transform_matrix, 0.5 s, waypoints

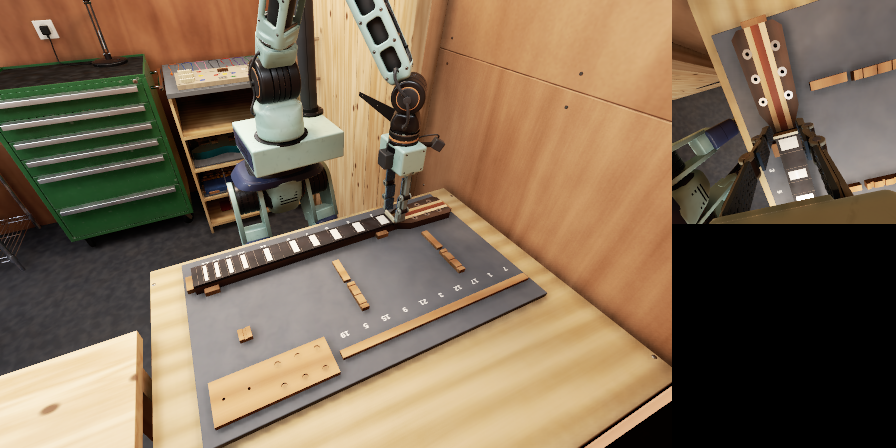R 358 168 66, 0 0 -100, 100 -6 0, 42. Base. Camera 879 -261 561, -69 35 -64, 46 89 -1
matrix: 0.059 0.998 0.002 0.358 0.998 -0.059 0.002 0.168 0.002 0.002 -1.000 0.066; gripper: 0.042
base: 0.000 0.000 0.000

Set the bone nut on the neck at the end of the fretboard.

matrix: 0.058 0.998 0.003 0.358 0.998 -0.058 0.001 0.168 0.001 0.003 -1.000 0.057; gripper: 0.036
